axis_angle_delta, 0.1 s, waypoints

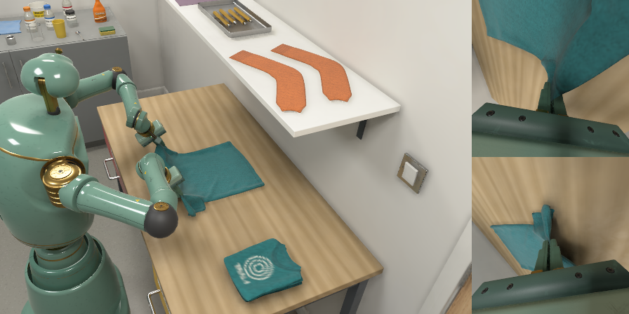R 446 -152 88, 46 18 -87, -88 0 -47, 2. L 471 170 78, 45 25 -86, -88 0 -47, 3. Base. Camera 163 -1237 1142, 33 71 -62, 92 -40 3

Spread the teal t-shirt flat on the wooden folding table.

right position: -2.7 -0.1 -2.7; rotation: 0.22 0.97 0.10 6.1; gripper: 0.2
left position: -2.5 0.0 -2.2; rotation: -0.11 0.99 0.04 1.3; gripper: 0.0
base: 0.0 0.1 0.0
